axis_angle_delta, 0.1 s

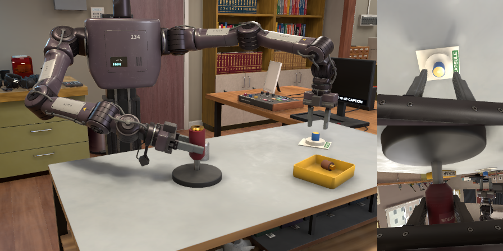R 626 118 895, 32 91 -26, -94 33 0, 46. L 485 643 877, 0 0 -100, 86 50 0, 48. Base. Camera 1501 -214 1212, -91 31 -26, 32 95 0

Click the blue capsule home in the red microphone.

right position: 0.0 0.0 -0.1; rotation: -0.87 0.31 0.38 0.4; gripper: 3.8
left position: 0.0 -0.3 -2.2; gripper: 4.0
base: 0.0 0.0 0.0
